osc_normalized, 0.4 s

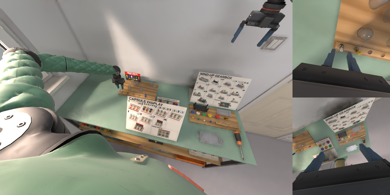R 851 -252 594, 0 0 -100, 0 -100 0, 110. L 689 540 87, 0 0 -100, 14 -99 0, 37. Base. Head 22 52. Camera 135 31 837, 56 23 -79, 37 -93 0

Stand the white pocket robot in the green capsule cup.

[0.000, 0.000, 0.000, 0.000, 0.000, 0.000, -1.00, 0.002, -0.003, -0.018, 0.000, 0.000, 0.000, 0.32, 0.000, 0.000, 0.000, 0.000, 0.000]
